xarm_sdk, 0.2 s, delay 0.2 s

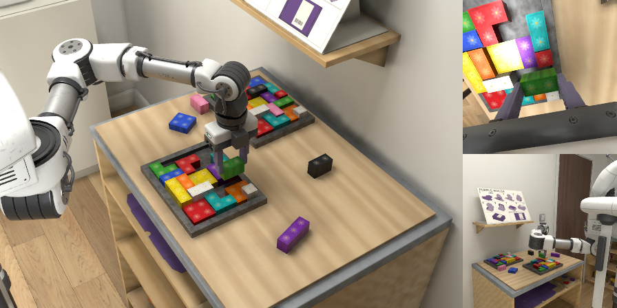R 668 17 95, 0 0 -100, 100 -1 0, 54. Base. Camera 148 -792 953, 41 64 -65, 84 -54 0
arm.set_servo_cartesian([667.7, 16.8, 95.0, 179.7, 0.0, 89.6])
arm.set_gripper_position(417)
base.move(0.0, 0.0, 0.0)

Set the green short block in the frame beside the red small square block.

arm.set_servo_cartesian([669.0, 16.4, 90.7, 179.8, 0.0, 89.7])
arm.set_gripper_position(332)
base.move(-0.1, 0.2, 0.0)
